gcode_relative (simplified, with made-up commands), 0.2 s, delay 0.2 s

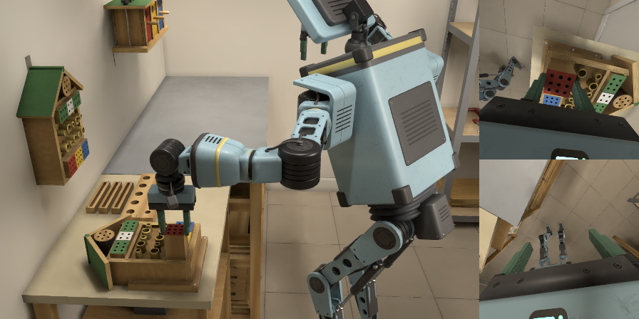R 399 -165 1175, 0 0 -100, 0 -100 0, 110. L 128 715 936, -1 0 -100, 74 67 -1, 50. Base. Camera -752 1320 1665, 65 -61 -45, -69 -72 -1

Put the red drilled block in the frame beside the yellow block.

T2 G91 G1 X0.0 Y-0.1 Z-14.0 A0.0 B0.0 C0.0 S40.2
